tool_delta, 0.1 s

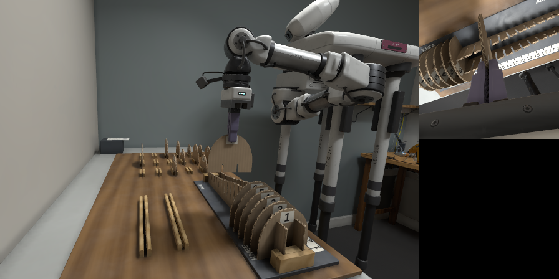R 61 75 537, -1 100 1, -16 -1 99, 3. Base. Camera 286, 1 16 99, 100 -5 0

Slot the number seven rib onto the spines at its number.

R472458498500500485497 B500500500
